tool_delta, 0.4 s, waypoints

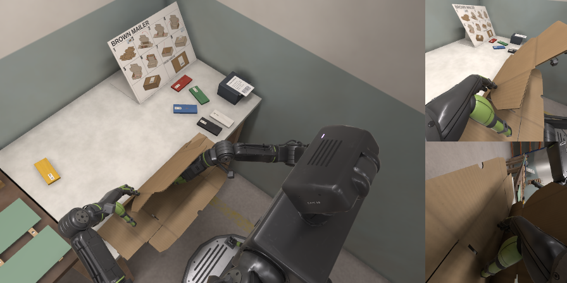R 9 1066 551, -48 77 42, -63 4 -78, 96, tips 15 -10 124, 19 106 123, 4 105 125, -13 105 122, -28 102 104. L -139 974 361, 64 77 1, 8 -6 -100, 96, tips 15 11 124, 21 -96 127, 4 -104 125, -12 -105 122, -28 -103 103. Base. Camera 1883, 11 83 55, 99 -13 0

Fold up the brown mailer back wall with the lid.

R505498505504493499489t501501500i504487504m500501500r500500500l500501499 L499504506492490509501t500500500i500499500m500500500r500500500l499501500 B500500500
